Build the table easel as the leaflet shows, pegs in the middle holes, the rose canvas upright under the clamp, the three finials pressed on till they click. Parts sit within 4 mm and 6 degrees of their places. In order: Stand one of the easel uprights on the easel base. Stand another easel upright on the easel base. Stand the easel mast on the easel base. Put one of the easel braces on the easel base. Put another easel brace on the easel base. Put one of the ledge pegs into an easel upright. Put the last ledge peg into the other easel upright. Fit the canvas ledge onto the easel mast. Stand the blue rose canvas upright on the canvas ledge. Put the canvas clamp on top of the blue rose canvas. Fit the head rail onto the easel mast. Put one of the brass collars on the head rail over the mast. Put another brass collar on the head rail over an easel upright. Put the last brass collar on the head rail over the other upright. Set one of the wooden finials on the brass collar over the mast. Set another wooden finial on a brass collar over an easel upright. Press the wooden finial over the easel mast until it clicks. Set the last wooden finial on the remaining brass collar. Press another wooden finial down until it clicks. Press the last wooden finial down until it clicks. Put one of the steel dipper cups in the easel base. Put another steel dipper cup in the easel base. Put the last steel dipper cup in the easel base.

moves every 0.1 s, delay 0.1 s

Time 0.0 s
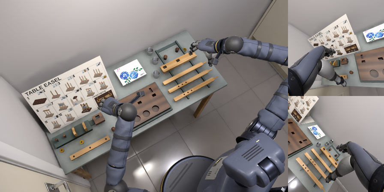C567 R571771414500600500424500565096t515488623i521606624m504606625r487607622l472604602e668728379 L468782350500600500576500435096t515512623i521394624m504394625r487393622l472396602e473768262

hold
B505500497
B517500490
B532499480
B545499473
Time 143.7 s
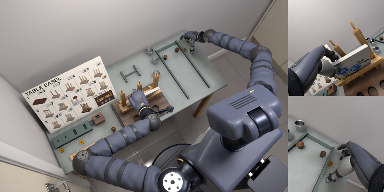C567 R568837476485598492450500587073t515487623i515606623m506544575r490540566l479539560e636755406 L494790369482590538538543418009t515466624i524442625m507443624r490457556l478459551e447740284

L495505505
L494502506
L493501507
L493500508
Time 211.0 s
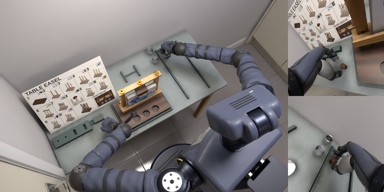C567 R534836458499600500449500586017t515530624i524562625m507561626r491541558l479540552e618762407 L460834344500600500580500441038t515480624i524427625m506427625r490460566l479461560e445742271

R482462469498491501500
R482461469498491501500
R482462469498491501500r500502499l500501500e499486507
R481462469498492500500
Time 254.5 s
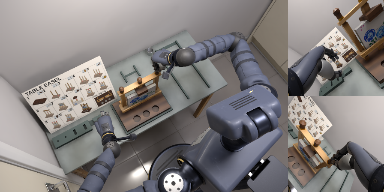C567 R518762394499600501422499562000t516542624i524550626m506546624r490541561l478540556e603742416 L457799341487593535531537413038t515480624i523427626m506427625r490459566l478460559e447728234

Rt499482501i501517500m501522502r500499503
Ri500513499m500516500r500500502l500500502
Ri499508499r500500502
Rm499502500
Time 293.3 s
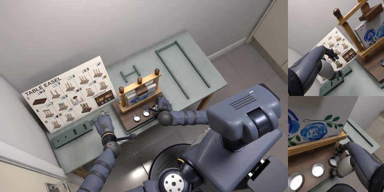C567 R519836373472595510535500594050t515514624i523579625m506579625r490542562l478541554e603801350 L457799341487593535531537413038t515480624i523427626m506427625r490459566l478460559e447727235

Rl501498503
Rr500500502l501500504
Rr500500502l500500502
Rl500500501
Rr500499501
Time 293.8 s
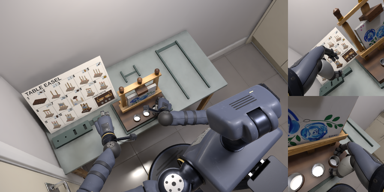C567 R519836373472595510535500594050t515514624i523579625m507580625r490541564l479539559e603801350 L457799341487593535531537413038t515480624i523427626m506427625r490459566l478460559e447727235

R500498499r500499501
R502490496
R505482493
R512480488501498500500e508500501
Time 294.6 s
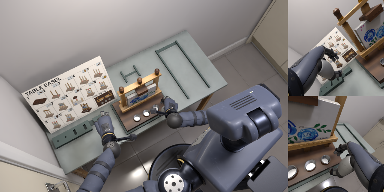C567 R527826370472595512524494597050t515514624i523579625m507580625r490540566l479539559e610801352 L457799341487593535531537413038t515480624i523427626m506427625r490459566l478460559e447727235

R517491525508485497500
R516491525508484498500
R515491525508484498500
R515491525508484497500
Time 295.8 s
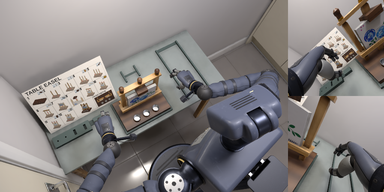C567 R545813404472592527453462580050t515514624i523579625m507580625r490540566l479539559e649772386 L457799341487593535531537413038t515480624i523427626m506427625r490459566l478460559e447727235

R509488524507487497500
R508491520505490498500
R507493515503493499500
R504496508
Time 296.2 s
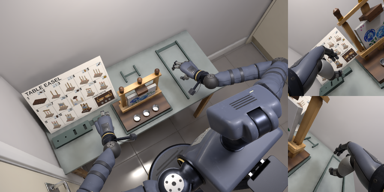C567 R549808414470591530438458566050t515514624i523579625m507580625r490540566l479539559e657757392 L457799341487593535531537413038t515480624i523427626m506427625r490459566l478460559e447727235

R501499502501499500500
hold
R500500500500500500500
hold
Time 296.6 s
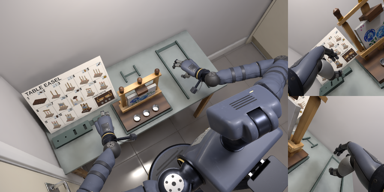C567 R549808415470591530436458564050t515514624i523579625m507580625r490540566l479539559e658754393 L457799341487593535531537413038t515480624i523427626m506427625r490459566l478460559e447727235

hold
hold
hold
hold
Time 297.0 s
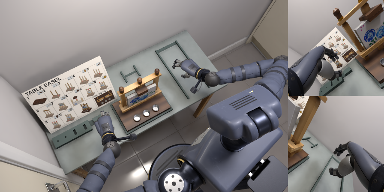C567 R549808415470591530436458564050t515514624i523579625m507580625r490540566l479539559e658754393 L457799341487593535531537413038t515480624i523427626m506427625r490459566l478460559e447727235

hold
hold
hold
hold
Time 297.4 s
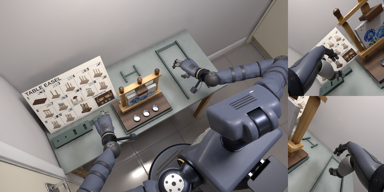C567 R549808415470591530436458564050t515514624i523579625m507580625r490540566l479539559e658754393 L457799341487593535531537413038t515480624i523427626m506427625r490459566l478460559e447727235

done
